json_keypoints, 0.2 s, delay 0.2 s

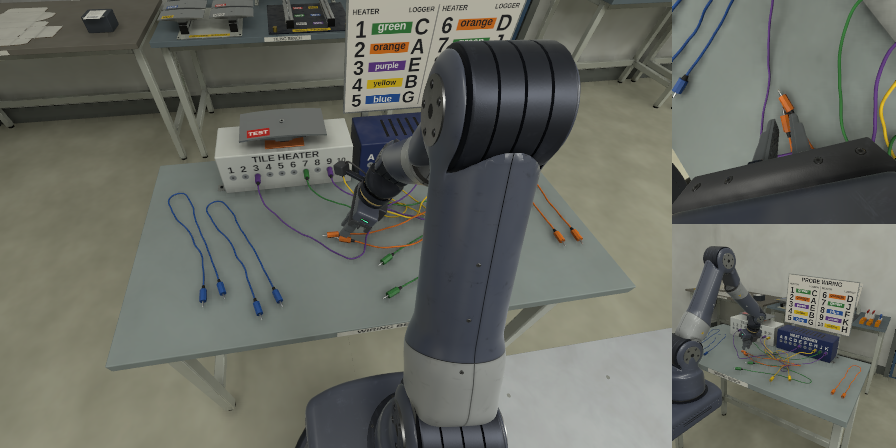R 491 56 51, 12 38 -92, 95 -31 -1, 18. Base. Head -9 50. Camera 17 160 648, 63 -11 -77, -15 -99 1
{"arm": {"points": [476.9, 10.7, 161.2, 473.0, 62.2, 51.2, 509.4, 50.2, 51.0]}, "base": [0.0, 0.0, 0.000], "head": [-0.151, 0.879]}

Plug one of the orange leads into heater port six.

{"arm": {"points": [471.3, 5.8, 154.8, 470.5, 58.5, 45.4, 506.2, 44.5, 45.1]}}
